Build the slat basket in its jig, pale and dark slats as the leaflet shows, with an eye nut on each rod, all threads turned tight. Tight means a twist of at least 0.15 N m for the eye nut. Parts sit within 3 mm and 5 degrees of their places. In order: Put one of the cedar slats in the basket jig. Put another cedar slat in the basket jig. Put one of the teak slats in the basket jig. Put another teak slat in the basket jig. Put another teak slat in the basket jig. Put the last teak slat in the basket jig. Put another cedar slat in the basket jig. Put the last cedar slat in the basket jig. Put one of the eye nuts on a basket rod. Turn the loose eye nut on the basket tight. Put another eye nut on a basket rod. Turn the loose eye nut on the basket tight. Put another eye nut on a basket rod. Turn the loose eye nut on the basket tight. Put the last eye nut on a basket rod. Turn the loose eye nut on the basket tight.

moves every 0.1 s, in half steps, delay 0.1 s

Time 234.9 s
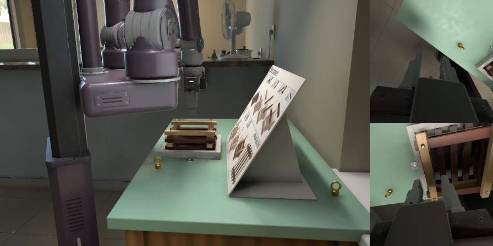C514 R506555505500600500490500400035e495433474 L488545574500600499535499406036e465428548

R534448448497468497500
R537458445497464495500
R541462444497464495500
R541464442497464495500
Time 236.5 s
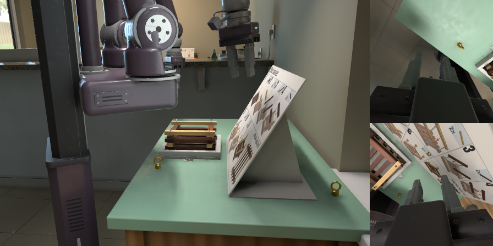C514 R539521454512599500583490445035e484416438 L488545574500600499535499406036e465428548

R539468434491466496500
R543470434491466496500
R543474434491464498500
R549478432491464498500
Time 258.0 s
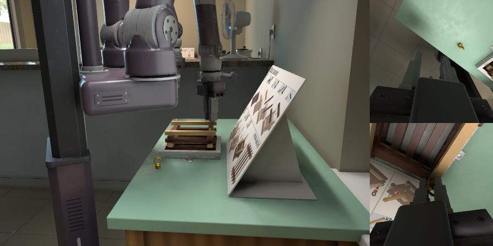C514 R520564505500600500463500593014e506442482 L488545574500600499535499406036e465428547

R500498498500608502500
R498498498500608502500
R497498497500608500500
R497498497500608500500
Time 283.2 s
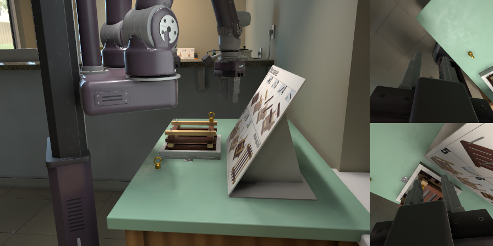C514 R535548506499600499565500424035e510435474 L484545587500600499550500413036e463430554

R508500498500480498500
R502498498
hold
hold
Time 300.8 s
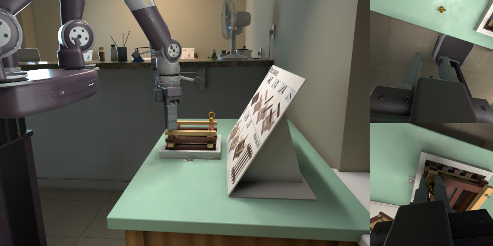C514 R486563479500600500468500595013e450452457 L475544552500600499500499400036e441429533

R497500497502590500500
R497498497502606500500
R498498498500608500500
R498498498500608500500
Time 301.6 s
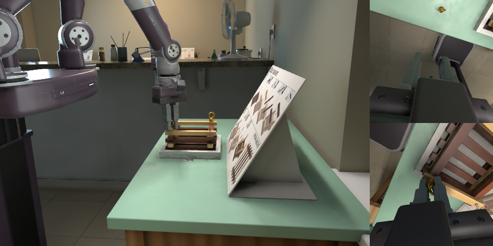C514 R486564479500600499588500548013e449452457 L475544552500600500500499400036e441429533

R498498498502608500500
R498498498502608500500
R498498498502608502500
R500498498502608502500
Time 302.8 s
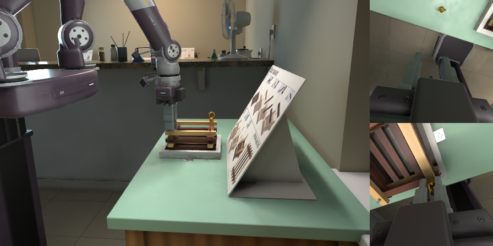C514 R486564479500600500449500414013e449452456 L475544552500600499500499400036e441429533

R500498498500608500500
R499498496502606500500
R497498497502608500500
R497498497502610500500
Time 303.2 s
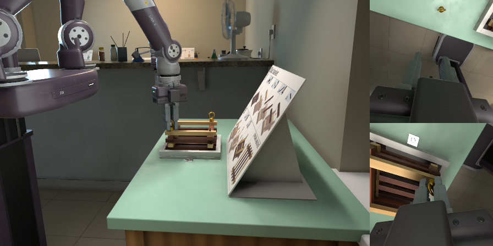C514 R486564479500600500402500480013e450452456 L475544552500600499500499400036e441429533

R497498497500608500500
R497498497500608500500
R497498497500598500500
R497498497500558500500
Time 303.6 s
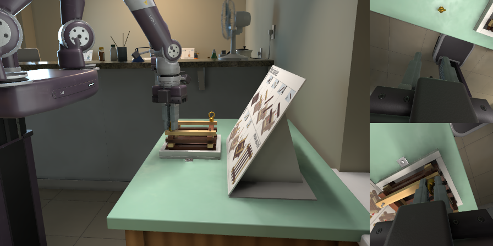C514 R486564479500600500419500559013e449452456 L475544552500600499500499400036e441429533

hold
hold
R497498497500500498515
hold
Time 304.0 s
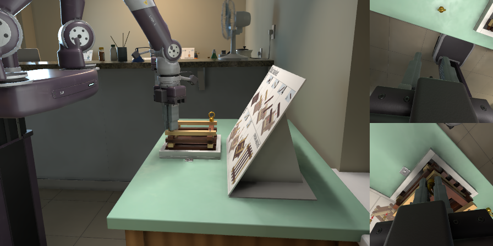C514 R486564479500600500430500571013e449452456 L475544552500600499500499400036e441429533

R497498497500498500500
hold
hold
R498500500500470500500
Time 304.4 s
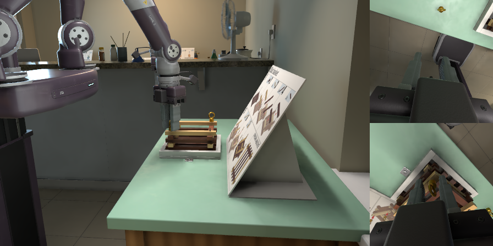C514 R486564479500600500430500571028e449452456 L475544552500600500500500400036e441429533

R498500500500426500500
R498498498500400498500
R497498497500394498500
R498498498500392500500
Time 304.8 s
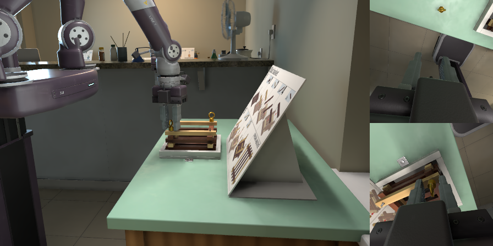C514 R486564479500600500402500521028e449452456 L475544552500600499500499400036e441429533

R498498498498390500500
R498498498498392498500
R498498498500394500500
R498498498500392500500
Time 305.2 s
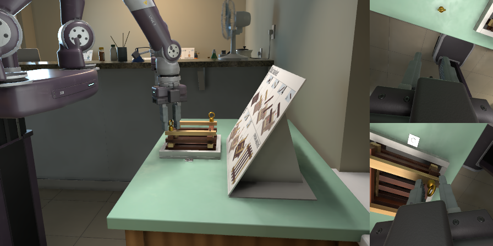C514 R486564479500600499413500450028e449452457 L475544552500600500500500400036e441429533

R500498498500392500500
R498498498500392500500
R498498498500392498500
R498498498500392498500
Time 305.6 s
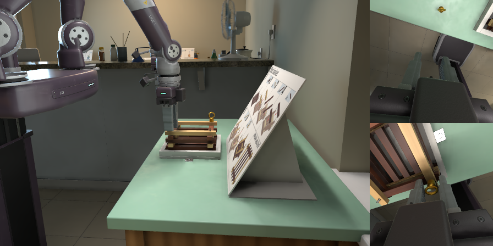C514 R486564479500600500489500401028e449452456 L475544552500600500500500400036e441429533

R498498498498392500500
R498498498498392500500
R498498498500392498500
R498498498500392498500
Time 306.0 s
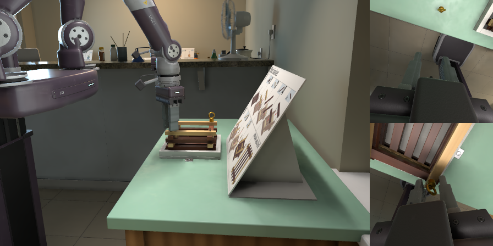C514 R486564479500600500558500419028e449452456 L475544552500600500500500400036e441429533

R500498498498392500500
R500500498498392500500
R498500498500392498500
R498498498500394498500
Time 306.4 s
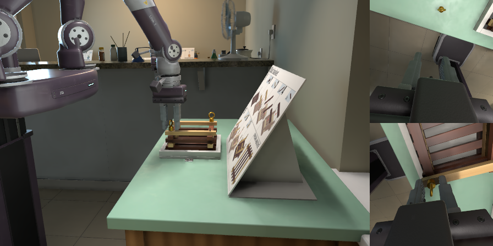C514 R487564479500600500599500489028e450452457 L475544552500600500500500400036e441429533

R498496498500392500500
R498498498500392500500
R498500498500392498500
R498498498500392498500
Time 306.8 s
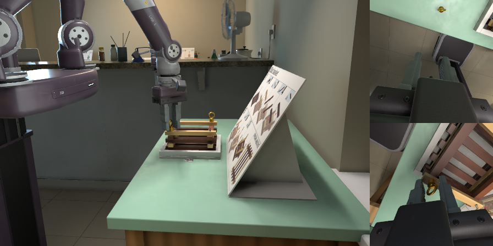C514 R486564479500600500568500573028e449452457 L475544552500600500500500400036e441429533

R498498498500392498500
R498498498500392498500
R498498498500392500500
R498498498500422500500
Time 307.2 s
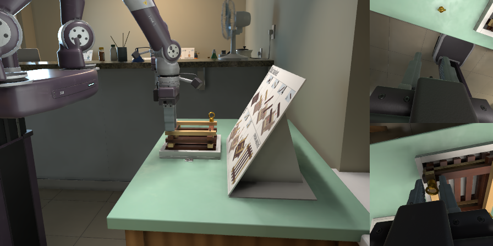C514 R486564479500600500491500600028e449452456 L475544552500600500500499400036e441429533

R500498498500466500500
hold
hold
R497498497500502498472
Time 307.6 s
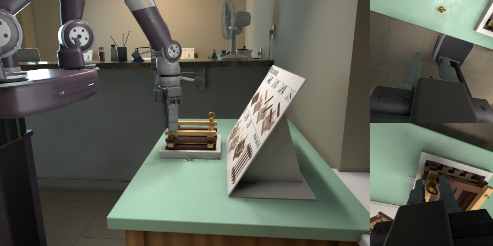C514 R487564479500600500466500594028e449452456 L475544552500600500500500400036e441429533

hold
R498500498500500500500
hold
hold
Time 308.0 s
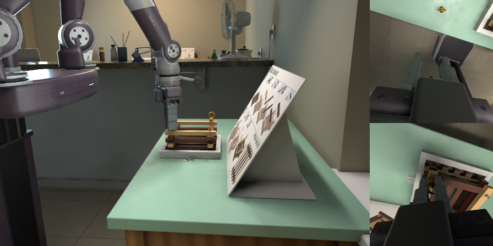C514 R487564479500600500466500594014e449452457 L475544552500600499500499400036e441429533

R497498497500530500500
R497498497502574500500
R497498497502600500500
R497498497500606502500
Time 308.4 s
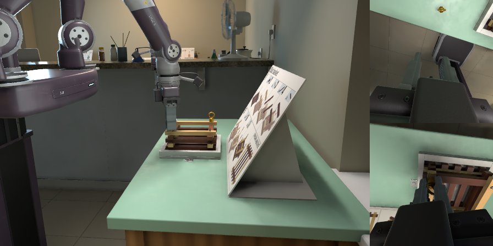C514 R487564479500600500503500600014e449452456 L475544552500600499500499400036e441429533

R498498498500608502500
R498498498500608500500
R498498498502608500500
R498498498502608500500
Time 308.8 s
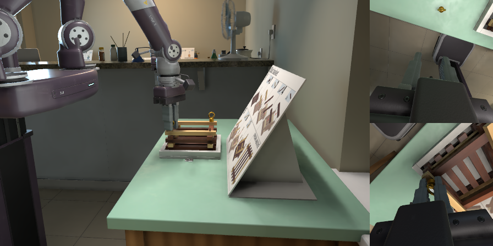C514 R486564479500600499576501565014e449452457 L475544552500600499500499400036e441429533

R498498498502608500500
R498498498502608500500
R498498498502608500500
R498498498502608500500
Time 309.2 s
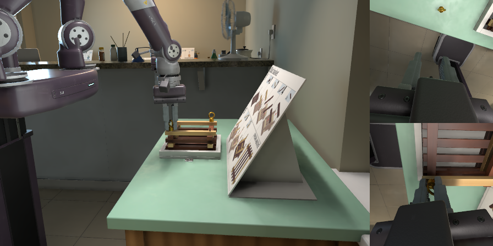C514 R486564479500600500599500487014e449452457 L475544552500600499500499400036e441429533

R498498498502608500500
R498498498502608500500
R498498498502608500500
R500498498502608500500
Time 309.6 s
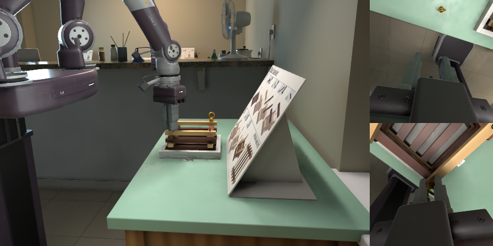C514 R486564479500600499565499424014e449452457 L475544552500600499500499400036e441429533

R500498498502608500500
R500498498502608500500
R499498496502608500500
R499498496502608500500
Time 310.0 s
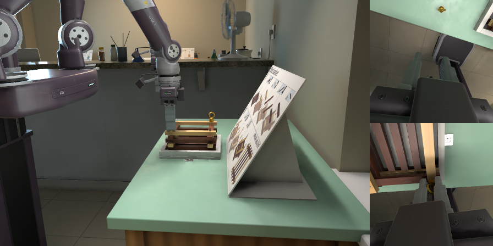C514 R486564479500600499478499403014e449452457 L475544552500600499500499400036e441429533

R500498498502608500500
R500498498502608500500
R500498498502608500500
R499498496502608500500
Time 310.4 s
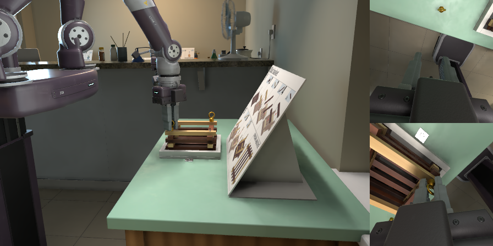C514 R486564479499600500413499451014e450452457 L475544552500600499500499400036e441429533

R499498496502606498500
R498498498500608498500
R498498498500608500500
R497498497502608500500
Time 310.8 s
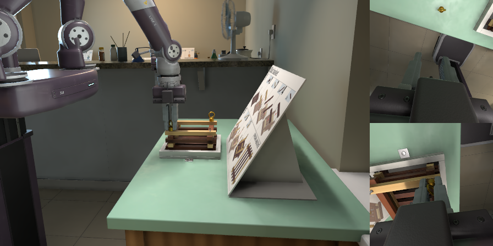C514 R486564479499600499405500531014e449452457 L475544552500600499500499400036e441429533

R497498497502580498500
R498498498500534498500
hold
hold
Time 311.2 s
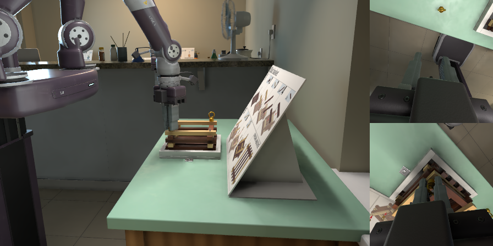C514 R486564479500600500429500571014e449452457 L475544552500600499500499400036e441429533

R497498497502500500514
hold
hold
hold
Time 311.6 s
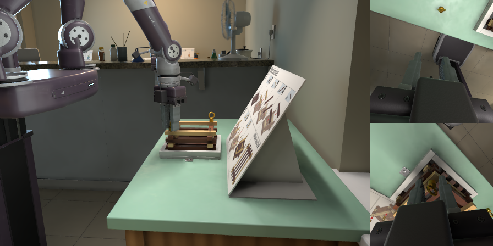C514 R486564479500600500429500571028e449452456 L475544552500600500500500400036e441429533

hold
R498500500500472498500
R498500498500426498500
R498498498498400500500
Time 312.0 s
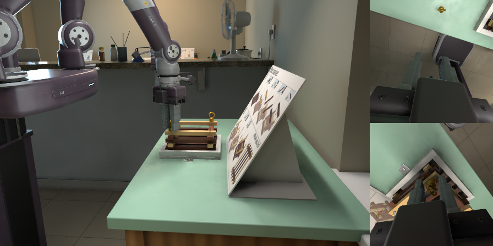C514 R486564479500600500413500549028e449452456 L475544552500600499500499400036e441429533

R500498498498394500500
R500498498500392500500
R498498498500392500500
R498498498500392498500
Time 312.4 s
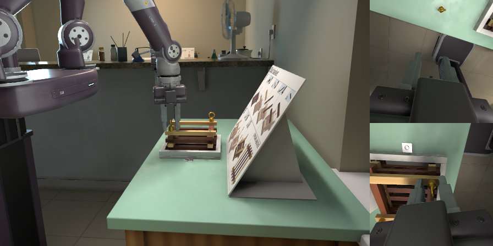C514 R486564479500600500405500469028e449452457 L475544552500600500500500400036e441429533

R498498498500392498500
R498498498500394500500
R498498498498392500500
R498498498498392500500
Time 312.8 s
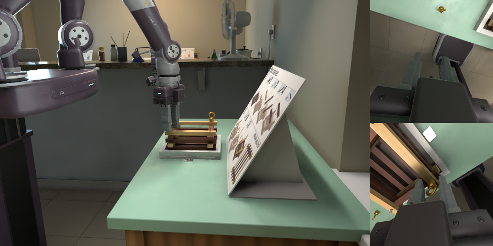C514 R486564479500600500459500409028e449452457 L475544552500600500500500400036e441429533

R498498498500392500500
R498498498500392500500
R497498497500392498500
R498498498500392498500
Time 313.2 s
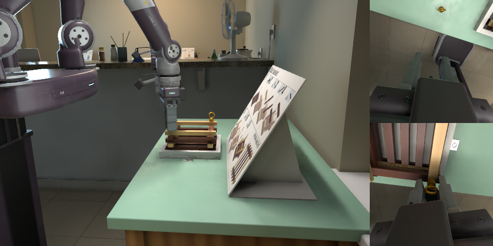C514 R486564479500600500540500408028e449452456 L475544552500600499500499400036e441429533

R498498498498392500500
R498500498498392500500
R500500498500392498500
R500498498500392498500
